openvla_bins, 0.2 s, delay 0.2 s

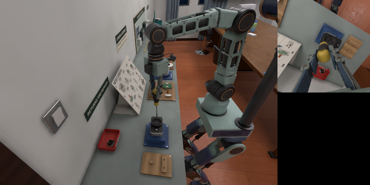R 85 1 700, 8 79 61, 56 47 -68, 31. Base. Camera 731, -7 -79 -61

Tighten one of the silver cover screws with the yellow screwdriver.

129 127 129 135 196 182 0 128 128 128
